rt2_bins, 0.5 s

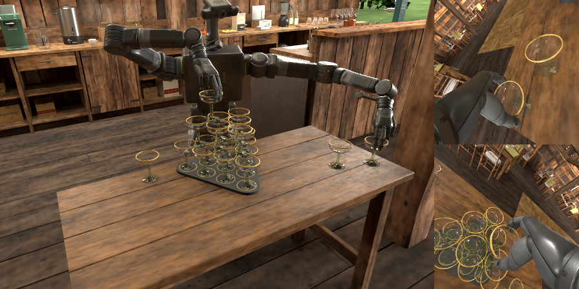R 424 -38 1069, 1 -1 -100, 91 40 1, 80, tips 15 1 124, 24 96 125, 6 96 126, -10 43 56, -22 42 51. L 459 648 842, 0 0 -100, -92 39 0, 89, tips 15 4 124, 24 -97 125, 6 -102 125, -10 -40 66, -22 -39 60. Base. Camera 1598 -119 1423, -90 8 -43, 9 100 -2

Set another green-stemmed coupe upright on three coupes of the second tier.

0 128 128 129 128 128 128 4 128 116 128 128 136 129 128 137 128 128 126 130 127 128 129 128 128 128 128 128 128 86 130 94 124 127 145 128 128 142 127 128 128 126 129 128 126 128 128 128
